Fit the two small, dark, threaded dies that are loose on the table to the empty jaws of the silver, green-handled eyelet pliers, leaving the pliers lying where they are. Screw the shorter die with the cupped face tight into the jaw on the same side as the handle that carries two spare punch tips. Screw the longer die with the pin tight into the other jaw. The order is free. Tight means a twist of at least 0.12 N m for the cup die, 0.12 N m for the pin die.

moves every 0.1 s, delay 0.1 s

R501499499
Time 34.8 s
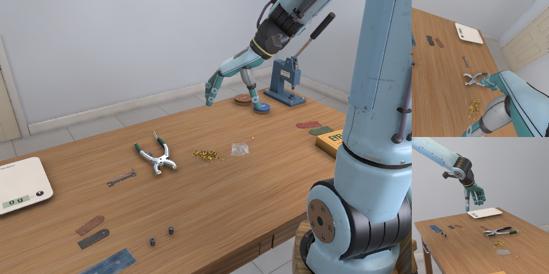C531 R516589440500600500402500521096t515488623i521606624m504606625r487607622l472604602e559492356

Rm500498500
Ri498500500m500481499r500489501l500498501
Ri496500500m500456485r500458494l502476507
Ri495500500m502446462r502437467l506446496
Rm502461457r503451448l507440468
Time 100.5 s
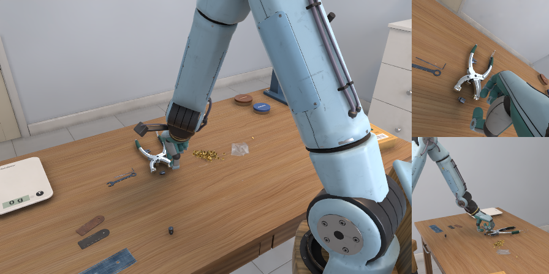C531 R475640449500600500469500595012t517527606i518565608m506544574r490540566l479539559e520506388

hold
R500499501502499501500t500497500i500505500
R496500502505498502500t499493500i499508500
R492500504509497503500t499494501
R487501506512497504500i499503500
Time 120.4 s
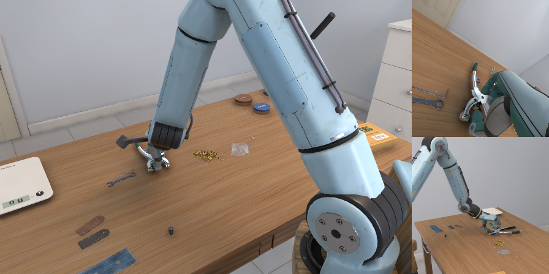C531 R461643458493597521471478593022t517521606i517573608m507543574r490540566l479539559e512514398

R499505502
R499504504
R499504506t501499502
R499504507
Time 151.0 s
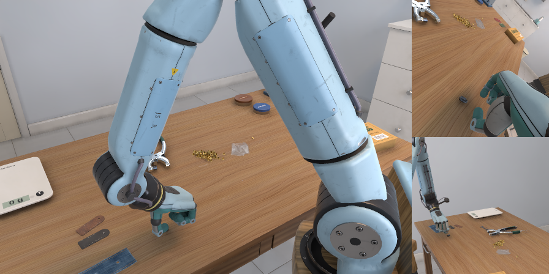C531 R480640387500600500570500571012t517527606i518565607m506543574r490540566l478539560e509506369

Rt500500501i500500499m500501500r500500501l501500500
Rt500501501i500501500m500500501r500500501
R498501503500501500500l500500501
R494505507
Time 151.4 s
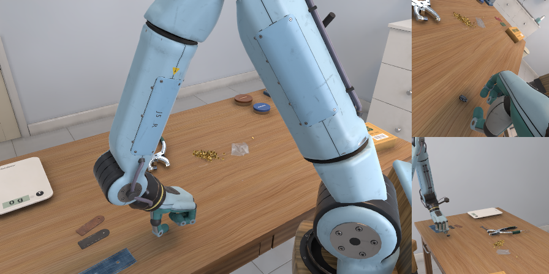C531 R480640387500600500570500571011t517528606i518565607m506543574r490540566l479539560e509506369

R491509512500502500500
R489511515500502500500
R490509513500502500500
R493506508
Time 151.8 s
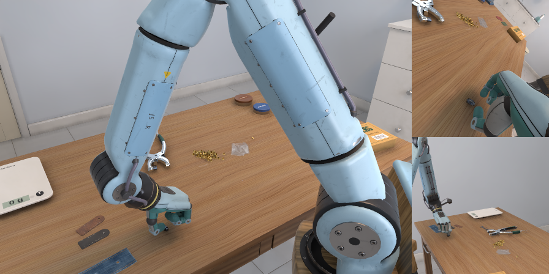C531 R477643391500600500572500570010t517529606i518566607m506543574r490540566l479539560e506508371

hold
R500500501
hold
hold
hold
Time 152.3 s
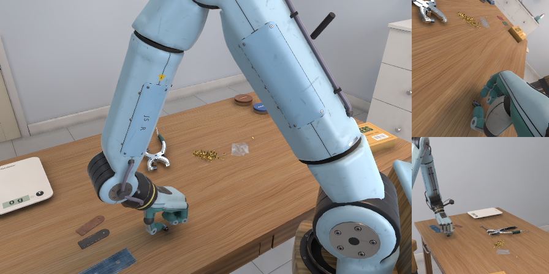C531 R476644392500600500572500569010t517529606i518566607m506543574r490540566l479539560e504510372

R500505499
R500510499501501501500
R500510499
hold
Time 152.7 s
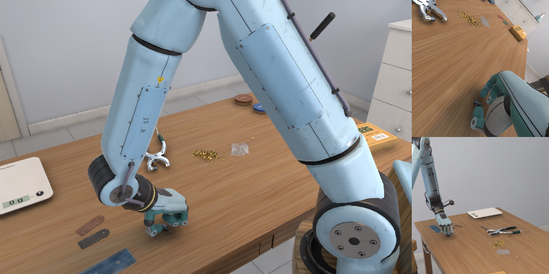C531 R476646392500600500573500569010t517529606i518566607m506543574r490540566l479539560e502510373

R501502500
hold
hold
hold
hold
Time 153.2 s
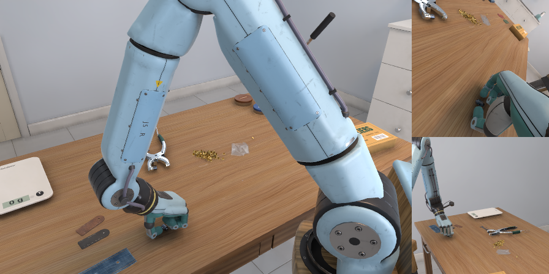C531 R476648392499600500573500569010t517529606i518566607m506543574r490540566l479539560e501511373

hold
R501500500
R501501500500499499500
R501502500
R500502499
R500502499
R501502499
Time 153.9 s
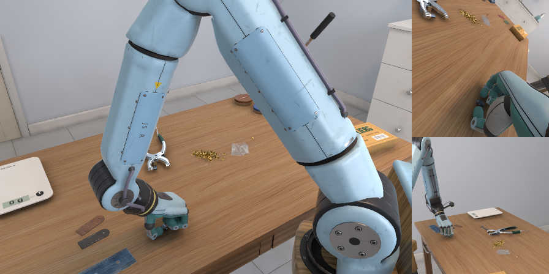C531 R476648392500600500572499569010t517529606i518566607m506543574r490540566l479539560e500512373

R501502500
R501499500t501499500
Ri500500501
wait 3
Ri499501501
Rt500502500i500498500
Rt499505500i500495500
Rt500505500
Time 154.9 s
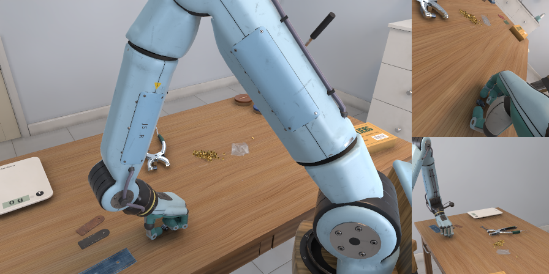C531 R476648392500600500572499569009t518529606i518564607m506543574r490540566l479539560e500512373

Ri501495500
Ri500496500
Rt500501500i501496500
Rt500502500i501496500
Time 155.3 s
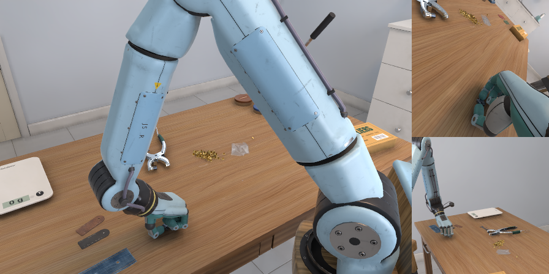C531 R476648392500600500572499569002t518534606i518559607m506543574r490540566l479539560e500512373

Rt500503500i500498500
R500500499t500500499
Rt500502498i500498498m500500497r500500497l500500498
Rl501500497
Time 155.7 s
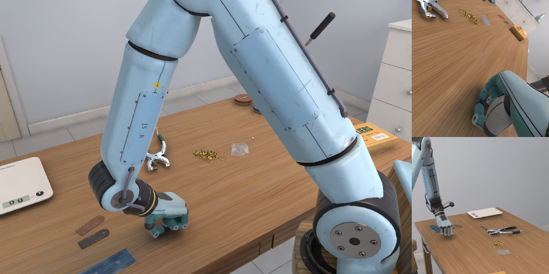C531 R476648392500600500572499569001t518534606i519557607m506543574r490540566l479539560e500512373

Rt501504499i501497499m500500497r500500497
Rm500500497r500500497l501500497
Rm500500497r500500497
Rt500503499i500497499m500500497r500500497l500500498
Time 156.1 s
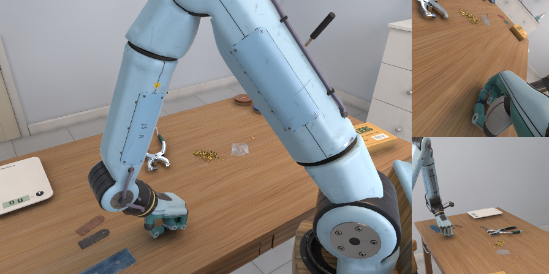C531 R476648392500600500572499569000t518535606i519557607m506543570r490540562l479539556e500512373

R501500500m500500497r500500497l500501498
hold
R501493500m500501498r500501498l500501498
R501483500
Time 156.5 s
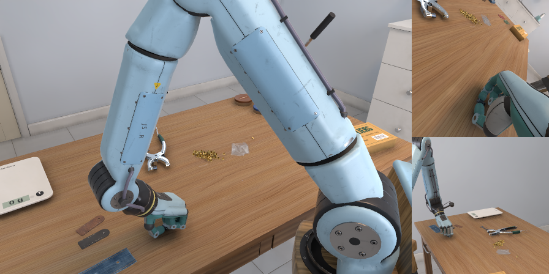C531 R476648392500600500572499569000t518535606i519556607m506543566r490540559l479540553e500512373

R500474506500496500500
R499470514501490499500i501496499m500500499r499502499l500501500
R498475524502484498500
R497484529503480497500
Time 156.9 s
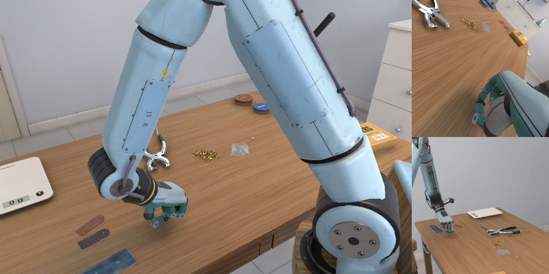C531 R476641395501600501568499573000t518535606i519556608m506544565r490542557l478541552e505508372

R497492532504478497500
R497497533505477498500
R497498534505477498500
R496499534505476499500
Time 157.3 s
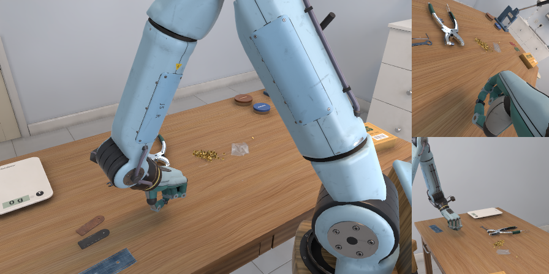C531 R475639405503600505548494587000t518535606i519556608m506544565r490543557l478542552e509506373

R496499534505476499500
R497499534505476499500
R498499534505477499500
R497499533505477500500
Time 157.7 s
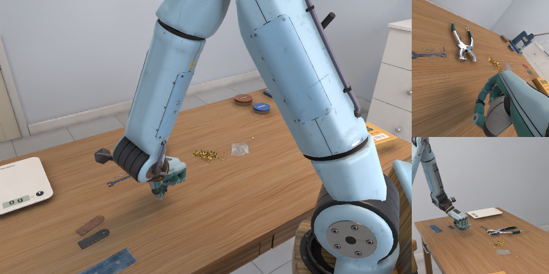C531 R473639417503599511524489597000t518535606i519556608m506544565r490543557l478542552e511506374

R497499533505477500500
R497498533505477500500
R498498534505477501500
R498498533505477501500
